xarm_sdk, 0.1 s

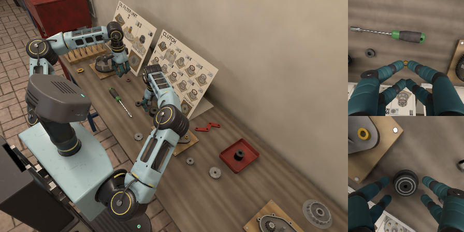R 488 74 46, 0 0 -100, -55 84 -1, 54, tips 19 -35 131, 19 35 131, -19 35 131, -19 -35 131. L 488 303 141, 0 0 -100, 10 99 0, 4, tips 18 9 131, 19 -11 131, -19 -5 130, -19 5 130. Base. Camera -21 -451 850, 51 40 -76, 66 -75 5
right.set_servo_cartesian([488.5, 74.4, 46.4, -179.7, 0.0, -146.8])
right.set_gripper_position(411)
right.move_thumb(18.7, -35.2, 131.2)
right.move_index(18.6, 35.0, 131.1)
right.move_middle(-18.6, 35.0, 131.1)
right.move_ring(-18.6, -34.8, 131.5)
left.set_servo_cartesian([488.4, 302.5, 140.9, 179.8, 0.1, 174.2])
left.set_gripper_position(30)
left.move_thumb(18.4, 9.3, 130.8)
left.move_index(18.6, -10.9, 130.6)
left.move_middle(-18.6, -5.2, 129.8)
left.move_ring(-18.6, 5.2, 130.0)
base.move(0.0, 0.0, 0.0)

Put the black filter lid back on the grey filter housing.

right.set_servo_cartesian([489.6, 74.3, 26.1, -179.7, 0.0, -146.8])
right.set_gripper_position(412)
right.move_index(18.6, 34.8, 131.4)
right.move_middle(-18.6, 35.0, 131.5)
right.move_ring(-18.6, -34.7, 131.5)
left.set_servo_cartesian([488.5, 302.4, 140.9, 179.8, 0.1, 174.2])
left.set_gripper_position(4)
left.move_thumb(18.4, -4.8, 124.5)
left.move_index(16.6, 11.2, 118.6)
left.move_middle(-18.6, 13.3, 118.5)
left.move_ring(-18.6, -14.3, 118.5)
base.move(0.2, 0.1, 0.0)
